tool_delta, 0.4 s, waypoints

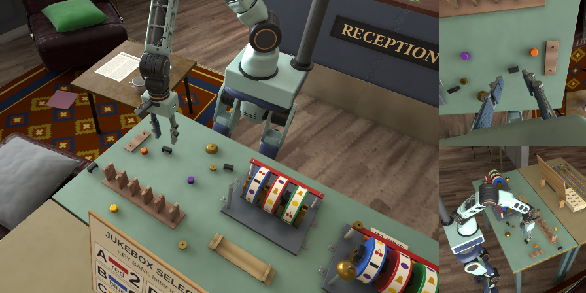R -151 764 693, 1 100 0, -93 1 38, 52. Base. Camera 855, 4 76 65, 100 -5 0

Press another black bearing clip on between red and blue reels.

R499504527499500500500 B500500500
